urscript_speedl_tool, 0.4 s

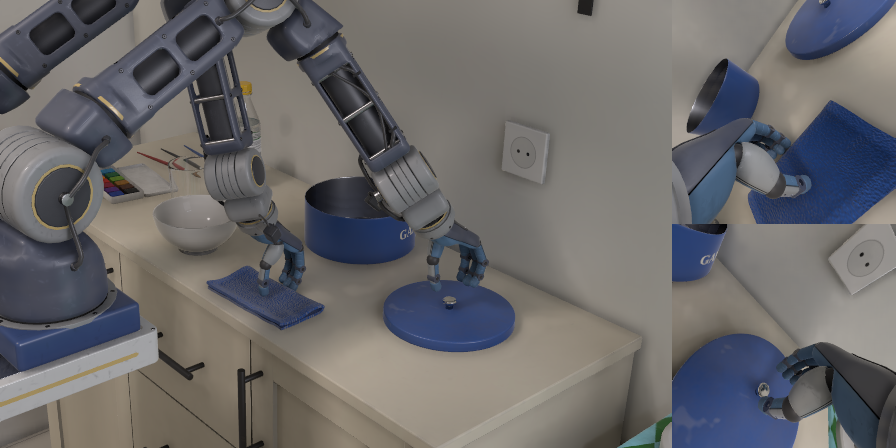R 185 692 1377, 0 100 0, 83 0 56, 37, tips 13 14 104, 18 64 105, 3 64 105, -11 64 102. L -76 741 1441, -12 99 -11, -71 -17 -68, 42, tips 13 -11 105, 17 -65 105, 3 -66 105, -11 -68 102. Camera 757, 1 40 92, 100 -2 0

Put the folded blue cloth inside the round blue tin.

speedl(in_tool([0.000, 0.000, 0.000, 0.00, 0.00, 0.00]), a=5) # right
rq_move(137) # right
set_thumb([0.000, 0.000, 0.000]) # right
set_index([0.000, 0.000, 0.000]) # right
set_middle([0.000, 0.000, 0.000]) # right
set_ring([0.000, 0.000, 0.000]) # right
speedl(in_tool([-0.002, 0.000, -0.002, 0.00, 0.00, 0.00]), a=5) # left
rq_move(151) # left
set_thumb([0.000, -0.013, -0.001]) # left
set_index([0.002, 0.017, 0.000]) # left
set_middle([0.000, 0.016, -0.001]) # left
set_ring([0.000, 0.013, 0.000]) # left
